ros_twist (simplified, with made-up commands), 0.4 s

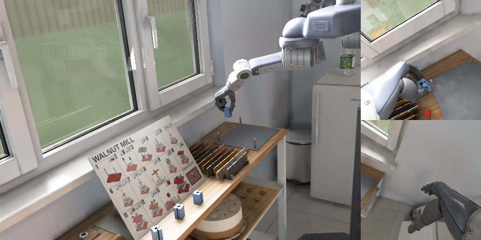R 460 -375 422, 0 0 -100, 100 0 0, 96, tips 15 -12 123, 21 106 124, 4 106 125, -13 107 122, -28 104 102. L 491 144 191, 5 -21 -98, -97 -25 0, 21, tips 15 -29 124, 23 -66 125, 6 -65 125, -10 -43 56, -22 -42 51. Base. Camera -590 1290 706, 74 -59 -33, -65 -75 -10

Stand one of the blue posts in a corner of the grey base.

right_twist: {linear: {x: 0.000, y: 0.000, z: -0.001}, angular: {x: 0.00, y: 0.00, z: 0.00}}
right_gripper: {position: 0.096}
right_thumb: {thumb_x: 0.000, thumb_y: 0.000, thumb_z: 0.000}
right_index: {index_x: 0.000, index_y: 0.000, index_z: 0.000}
right_middle: {middle_x: 0.000, middle_y: 0.000, middle_z: 0.000}
right_ring: {ring_x: 0.000, ring_y: 0.000, ring_z: 0.000}
right_little: {little_x: 0.000, little_y: 0.000, little_z: 0.000}
left_twist: {linear: {x: 0.081, y: 0.001, z: -0.012}, angular: {x: 0.04, y: -0.01, z: -0.04}}
left_gripper: {position: 0.007}
left_thumb: {thumb_x: 0.000, thumb_y: 0.000, thumb_z: 0.000}
left_index: {index_x: 0.000, index_y: 0.000, index_z: 0.000}
left_middle: {middle_x: 0.000, middle_y: 0.000, middle_z: 0.000}
left_ring: {ring_x: 0.000, ring_y: 0.000, ring_z: 0.000}
left_little: {little_x: 0.000, little_y: 0.000, little_z: 0.000}
cmd_vel: {linear: {x: 0.000, y: 0.000}, angular: {z: 0.000}}
